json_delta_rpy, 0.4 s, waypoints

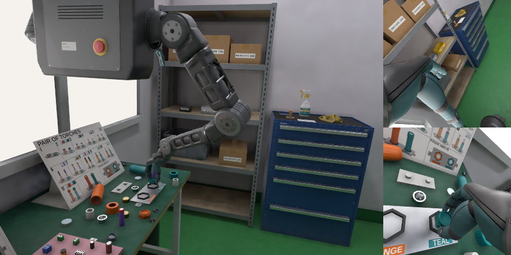R 288 -67 48, 1 0 -100, 52 85 0, 35, tips 15 21 124, 24 71 125, 6 72 125, -10 41 57. L 681 99 587, 0 1 -100, -82 58 0, 96, tips 15 12 123, 21 -106 124, 4 -106 125, -13 -107 122. Base. Camera -742 -505 563, 94 24 -22, 26 -97 4

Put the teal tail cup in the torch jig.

{"right": {"position": {"x": 2.8, "y": 4.9, "z": -4.0}, "rotation": {"roll": 0.4, "pitch": 0.2, "yaw": 1.2}, "grip": 0.22, "thumb": {"thumb_x": 0.9, "thumb_y": 13.4, "thumb_z": -2.7}, "index": {"index_x": -1.7, "index_y": -7.3, "index_z": -2.2}, "middle": {"middle_x": -0.4, "middle_y": -6.3, "middle_z": -2.0}, "ring": {"ring_x": 0.0, "ring_y": 0.0, "ring_z": -0.5}}, "left": {"position": {"x": -0.3, "y": -0.2, "z": -1.2}, "rotation": {"roll": -0.1, "pitch": 0.0, "yaw": 0.6}}, "base": {"forward": 0.0, "left": 0.0, "turn_left": -0.1}}
